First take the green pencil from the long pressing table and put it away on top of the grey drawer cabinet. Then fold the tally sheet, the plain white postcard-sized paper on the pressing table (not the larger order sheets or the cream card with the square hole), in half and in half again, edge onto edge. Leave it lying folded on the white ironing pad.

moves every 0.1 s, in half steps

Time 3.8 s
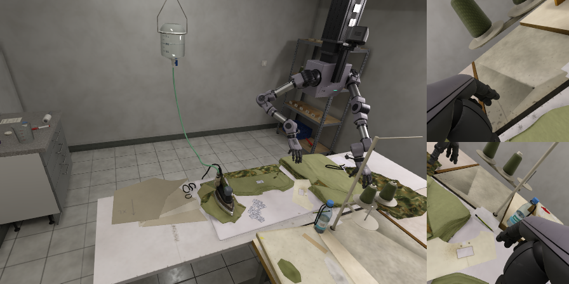C529 R662713597500600500537500407096t515488623i526605624m505606625r484606622l460602603e609644686 L763730561500600500463500593096t515512623i526395624m505394625r484394622l460398603e777633647

hold
L502500500
L508502498498498498500
L517506494493498497500
L529512491489496496500
L541516491486494493500
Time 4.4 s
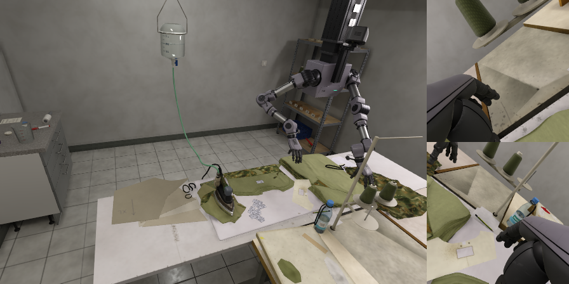C529 R661713597500600500537500407096t515488623i526605624m505606625r484606622l460602603e609644686 L767732560502600496462505592096t515512623i526395624m505394625r484394622l460398603e778635648

L553518490481494490500
L565520489479494488500
L576520493475492487500e508556537
L586522501472492484500e508560543
L592518506471496482500e507560548
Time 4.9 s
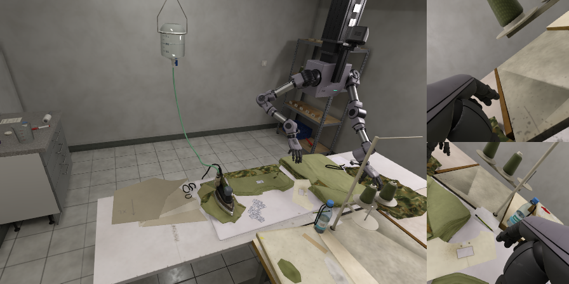C529 R662713597500600500537500407096t515488623i526605624m505606625r484606622l460602603e609644686 L785736557513596477458527587096t515512623i526395624m505394625r484394622l460398603e780647656

L598516517471498480500
L600512527469500480500
L596502536467506483500
L582486537467512489500
L561470535467518499500
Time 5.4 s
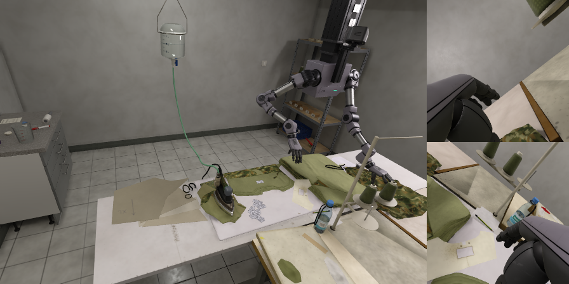C529 R662713597500600500537500407096t515488623i526605624m505606625r484606622l460602603e609643686 L809737563525584451467555577096t515512623i526395624m505394625r484394622l460398603e783664673

L537454535468524511500e503552585
L519442537471530517500e502544584
L514434544479534517500
L523420546490538510500
L534406544500540500500
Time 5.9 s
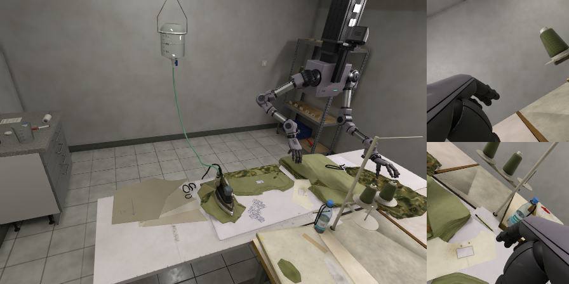C529 R661713597500600500537500407096t515488623i526605624m505606625r484606622l460602603e609643686 L816722572499573432480567572096t515512623i526395624m505394625r484394622l460398603e785675694

L545404545510536492500
L555408551520528487500
L561414562528516486500
L562424566530506487500
L559430571530498487500
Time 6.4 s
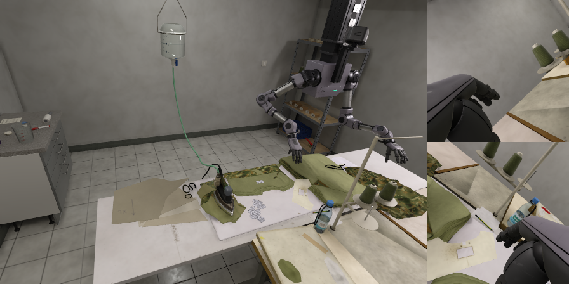C529 R661713597500600500537500407096t515488623i526605624m505606625r484606622l460602603e609643686 L829700588494585448502552585096t515512623i526395624m505394625r484394622l460398603e795677704

L559434571530490487500
L552440568526484488500
L547446563522482489500
L539454557519482492500
L530462544513482493500
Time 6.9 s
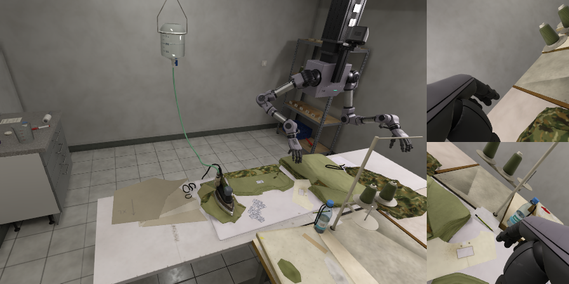C529 R662713597500600500537500407096t515488623i526605624m505606625r484606622l460602603e609643686 L843685606509594468494532594096t515512623i526395624m505394625r484394622l460398603e803677710

L522470532509486496500
L513482522505492497500
L506492509
L500498502502498500500
hold
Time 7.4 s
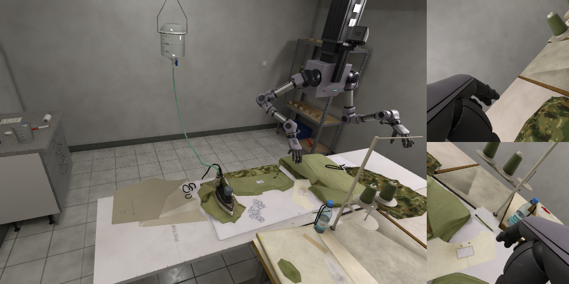C529 R662713597500600500537500407096t515488623i526605624m505606625r484606622l460602603e609644686 L846681612513595473488528595096t515512623i526395624m505394625r484394622l460398603e804677712

hold
hold
Rm500498500
Rm500481499r501490501l500498501
Rm500456485r504458494l505476507
Rm500444462r505436467l511447495
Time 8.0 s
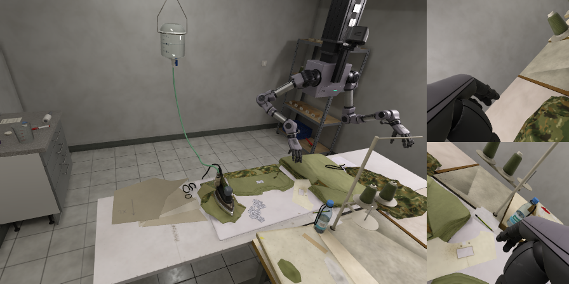C529 R662713597500600500537500407093t515488623i526605624m505585623r485592623l462596606e609644686 L846681612513596474488528595096t515512623i526395624m505394625r484394622l460398603e804677711

Ri500499500m500457456r504448447l512439467
Rm500481468r501476456l508460453
Rm500495486r500496478l502488464
Ri500501500m500499493r500499493l499501484
Ri500499501m500500495r500500495l500501494
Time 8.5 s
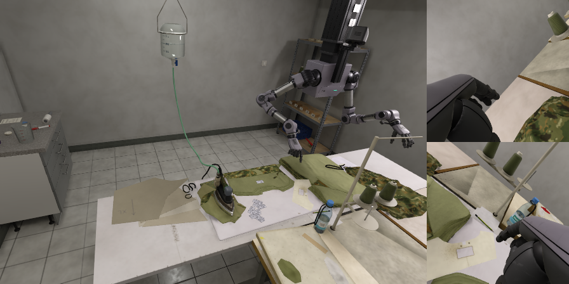C529 R662713597500600500537500407071t515488623i526605624m505543578r489540570l473537563e609644686 L846681612513596474488528595096t515512623i526395624m505394625r484394622l460398603e804677711

R511502475500506502500t500503501i499492501
R532506433502514502500t500507501i499488501
R553510406504520501500t500510501i499488500r500500499l500500499 L504500501
R559510397507522503500t500511501i499489496
R555508397507522503500t500510498i499489491
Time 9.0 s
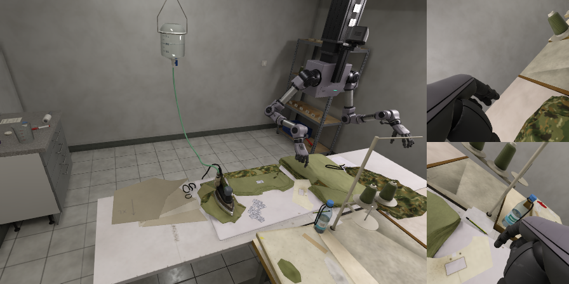C529 R668714583499600502527502404057t515496624i525592626m505544574r489540566l473537560e633667679 L846681612514595474488528595096t515512623i526395624m505394625r484394622l460398603e804677711

R555508397505522503500t500511493i499490487 L500500500
R553508398505522503500t500511489i499491488
R553510398505522505500t500510486i499491493 L502500502
R552510396505522505500t500510490i499490497
R553510398505522503500t500510494i499490499
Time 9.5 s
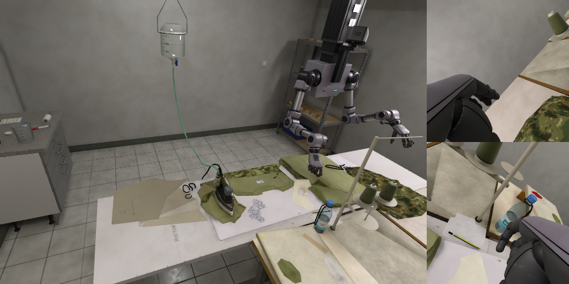C529 R684717555498600509506509401029t515515610i523573610m505544574r489540566l473538560e667675654 L847681612514595474488528595096t515512623i526395624m505394625r484394622l460398603e805677712

R540506423503516503500t500511498i499490499
R517502465t500510499i499495499
R501504494t500510500i499495500
R497504503498502500500t500504500i500499500
Rt501500499i500494498m500500499r500500499l500500499
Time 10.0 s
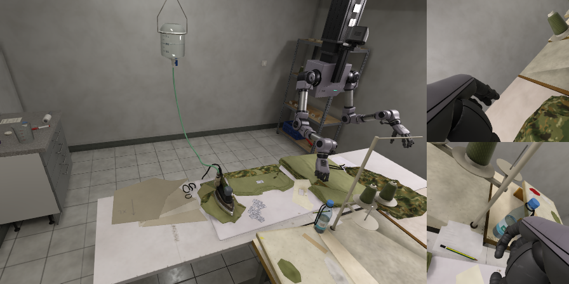C529 R689718545498599511498511401009t515529609i522563610m505544574r489540566l473538559e677671644 L847681612513596474488528595096t515512623i526395624m505394625r484394622l460398603e805677712

Rt500495500i500499500m500499500r500501500l500500501
R498500500t500499500m500499500r500501500l500500501 B504501500
Rt500504500m500500501r500500501l500500501 B516504501
Rt500505500 B530508501
Rt500506498i499495498m500501499r500500499l500500499 L505496495500500498500 B537510501
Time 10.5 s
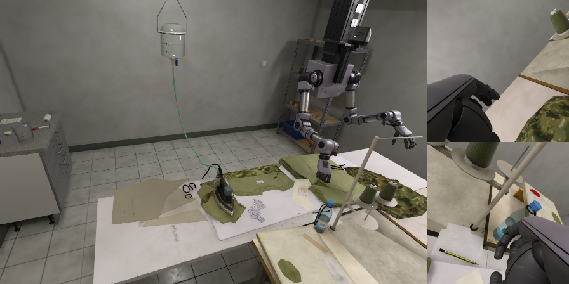C529 R691718542498599511498511401009t516529608i522562609m505543574r489540566l473538560e681672639 L849681610513596474488528595096t515512623i526395624m505394625r484394622l460398603e809677707

Rt501511495i499488494m500500497r500500497l500500497 B531509501
Rt500499500i500499500m500500499r500500499l500500499 B517505501
Rt500498502i501505502m500500501r500500501
Rt499495503
Rr500500501l500500501
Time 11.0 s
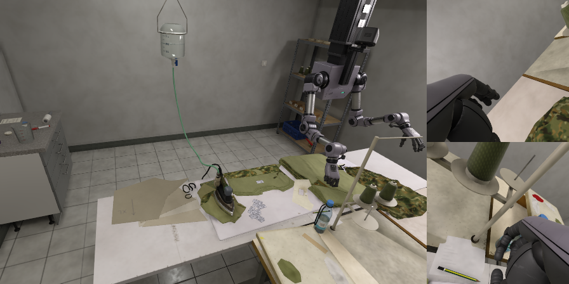C529 R698718533498599511498510401005t516532608i522560609m505544574r489540566l473538559e687671632 L856681601514595474488528595096t515512623i526395624m505394625r484394622l460398603e814677700

hold
L500500500
hold
hold
hold
R500502500 L500502500
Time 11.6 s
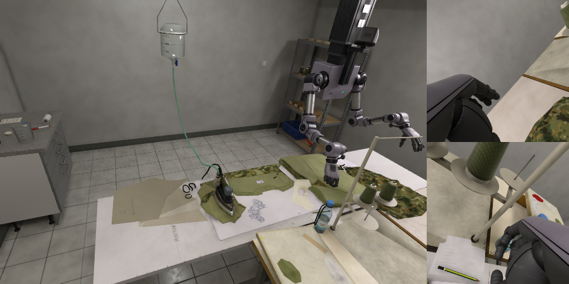C529 R698718533498599510498510401006t515532608i522561609m505544574r489540566l473538560e686671632 L856681601514595474488528595096t515512623i526395624m505394625r484394622l460398603e814677700

R500510500e500510500 L500510500e500510500
R500522500e500524500 L500522500e500524500
R500536500e500538500 L500536500e500536500
R500544500e500542500 L500544500e500542500
R500554500e500546502 L500554500e497546503
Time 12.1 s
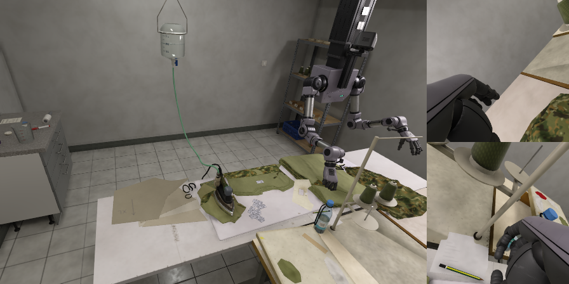C529 R698725533498599510498510401006t515532608i522562609m505544574r489540566l473538560e686678632 L856688601514595474488528595096t515512623i526395624m505394625r484394622l460398603e813684700

R500554500e500544502 L500554500e497546503
R500548500e500544500 L500548500e498544502
R500542500e500544500 L500544500e500544500
R500542500e500544500 L500542500e500544500
R500544500e500544500 L500542500e500544500
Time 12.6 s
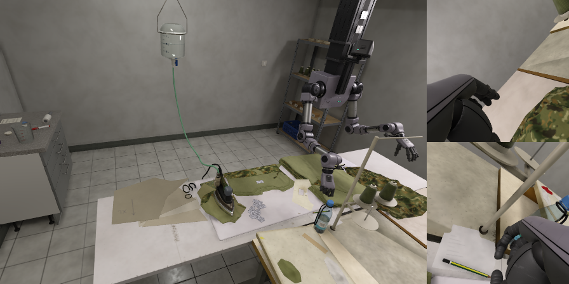C529 R698739533498599510498510401006t515532608i522562609m505544574r489540566l473538560e687689632 L856702601514595474488528595096t515512623i526395624m505394625r484394622l460398603e813695701

R500544500e500544500 L500544500e500544500
R500542500e500542500 L500542500e500542500
R500542500e500542500 L500542500e500542500
R500542500e500544500 L500542500e500542500
R500542500e500544500 L500542500e500544500
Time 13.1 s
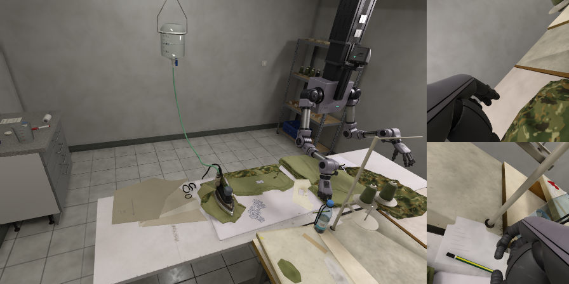C529 R698750533498599510498510401006t515532608i522562609m505544574r489540566l473538560e687701632 L856713601514595474488528595096t515512623i526395624m505394625r484394622l460398603e813706701

R500542500e500544500 L500542500e500544500
R500542500e500544500 L500542500e502544500
R500540500e500542500 L500540500e502542500
R500534500e500542500 L500532500e503540497
R500524500e500536498 L500524500e503534495
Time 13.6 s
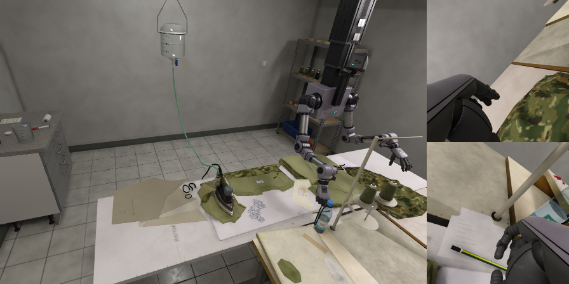C529 R698760533498599510498510401006t515532608i522562609m505544574r489540566l473538560e686712632 L856723601514595474488528595096t515512623i526395624m505394625r484394622l460398603e813718701

hold
hold
hold
hold
hold
R505514485
